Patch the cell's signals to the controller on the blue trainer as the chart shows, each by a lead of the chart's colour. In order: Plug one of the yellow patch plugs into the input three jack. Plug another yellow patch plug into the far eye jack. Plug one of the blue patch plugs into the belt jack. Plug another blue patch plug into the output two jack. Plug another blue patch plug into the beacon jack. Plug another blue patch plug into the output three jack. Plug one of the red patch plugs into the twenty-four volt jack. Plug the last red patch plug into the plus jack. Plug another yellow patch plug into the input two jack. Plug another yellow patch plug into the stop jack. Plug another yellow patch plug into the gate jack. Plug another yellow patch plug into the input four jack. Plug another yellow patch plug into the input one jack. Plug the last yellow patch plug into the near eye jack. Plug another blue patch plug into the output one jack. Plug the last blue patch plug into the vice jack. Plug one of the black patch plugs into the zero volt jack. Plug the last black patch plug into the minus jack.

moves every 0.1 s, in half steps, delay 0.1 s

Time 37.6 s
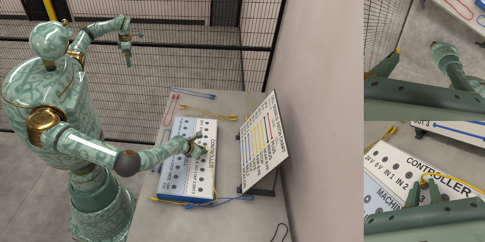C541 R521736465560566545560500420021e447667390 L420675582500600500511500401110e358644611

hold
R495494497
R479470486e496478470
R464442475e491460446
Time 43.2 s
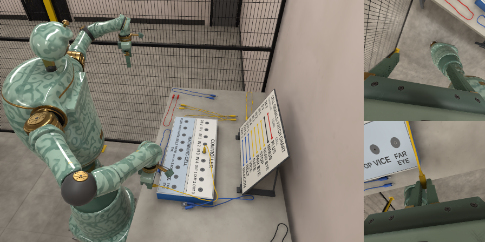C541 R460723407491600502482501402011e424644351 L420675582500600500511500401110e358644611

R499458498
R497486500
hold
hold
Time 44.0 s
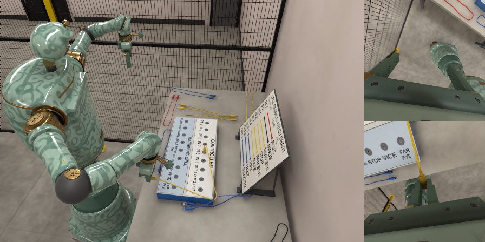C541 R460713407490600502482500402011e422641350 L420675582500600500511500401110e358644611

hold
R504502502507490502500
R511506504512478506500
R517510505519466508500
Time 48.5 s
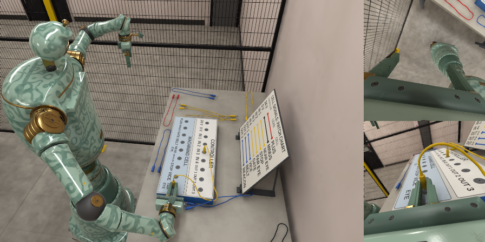C541 R484736416515509598599500485011e420685361 L420675582500600500511500401110e358644611

R500502500
R498500501500500500510
R498500501500500500505
hold
R500498500
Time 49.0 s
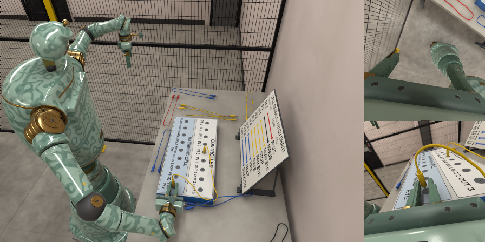C541 R484736416515510598599500485016e419685361 L420675582500600500511500401110e358644611

hold
R500492500
R500488500
R500490500
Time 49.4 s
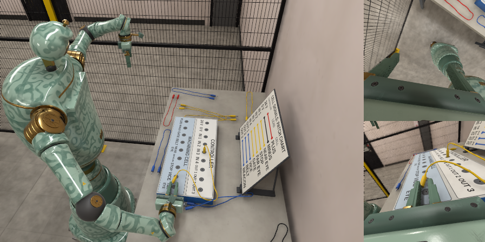C541 R484735416515510598599500485016e419685360 L420675582500600500511500401110e358644611

hold
hold
R499498498500500500483
hold
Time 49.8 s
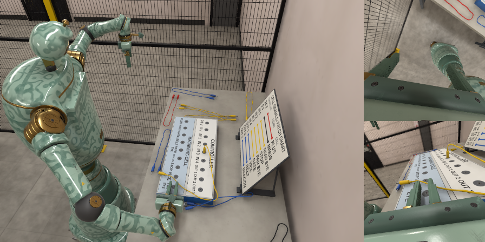C541 R484734416515510598599500485016e419684360 L420675582500600500511500401110e358644611

hold
hold
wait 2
R497478505500494513521
R490458510500490528500
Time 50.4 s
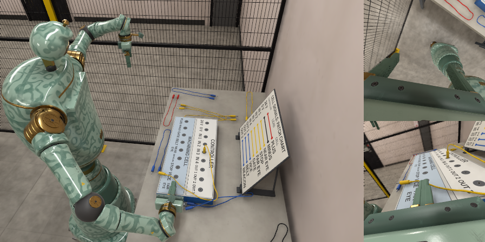C541 R484734416514510598599501486003e419684359 L420675582500600500511500401110e358644611

R489456512497484541500
R487468513494480551500
R490476513491480556500
R489480512488482556500e535474518
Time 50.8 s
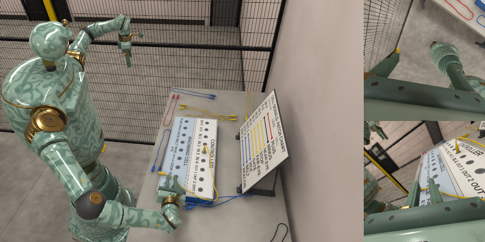C541 R482726419498515599594533497021e422678358 L420675582500600500511500401110e358644611

R489486512485482555500
R489490512479484555500
R489496512475484553500
R489500512473486552500
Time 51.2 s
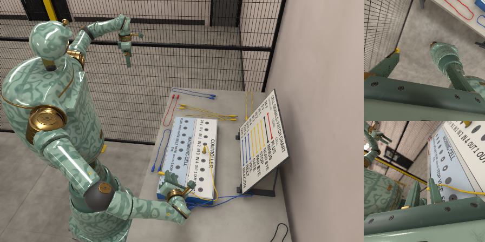C541 R479723422476523594570571500021e431672364 L420675582500600500511500401110e358644611

R490502513469488550500
R490506513466490547500
R489508512462492545500
R489510512461494544500
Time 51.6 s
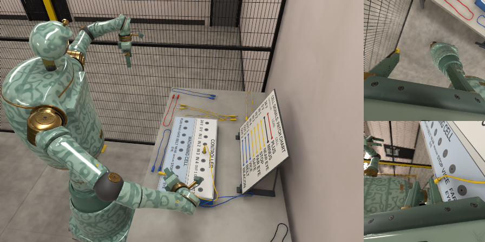C541 R478724424461532586544589487021e436670369 L420675582500600500511500401110e358644611

R490508510457496542500
R489506512454498539500
R490502510452502536500
R490500510449504533500e523468523
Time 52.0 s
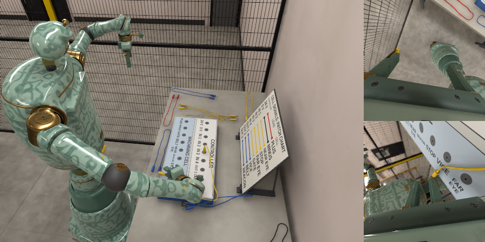C541 R475726427448543573516590458021e441667376 L420675582500600500511500401110e358644611

R489500509450506530500
R490500510447508527500
R489502512446510525500
R490504510445512521500
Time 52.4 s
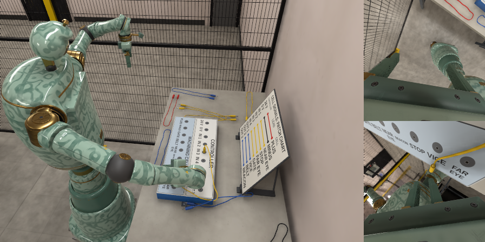C541 R473726429439557555493564424021e446659381 L420675582500600500511500401110e358644611

R489506509445514518500
R490506510444516516500
R490506510443518512500
R490504510445518508500
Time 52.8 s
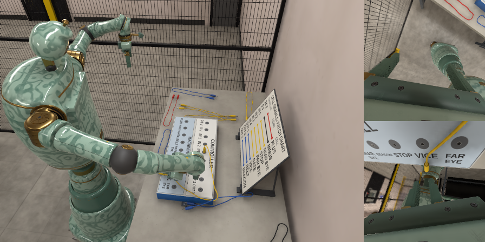C541 R471728432437569536477527407021e448654386 L420675582500600500511500401110e358644611

R491502507454518506500e507486515
R493498508464514503500e504490512
R495498504480508501500
R498498501
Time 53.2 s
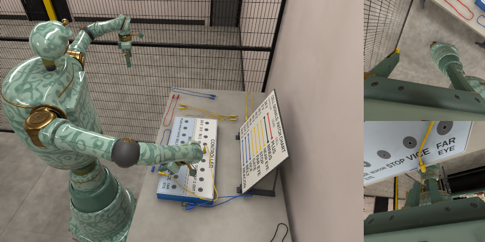C541 R470728433438575523467502406021e449651388 L420675582500600500511500401110e358644611

hold
hold
R499512498
R499528498501500502500
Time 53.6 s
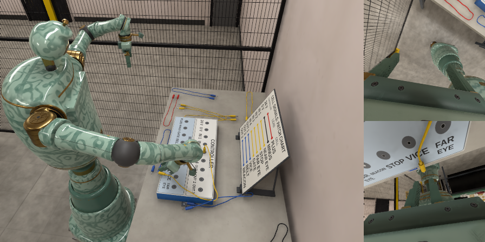C541 R470728433438575523466501406021e449651388 L420675582500600500511500401110e358644611

R499536498
R499536498
R500532497
R499524498
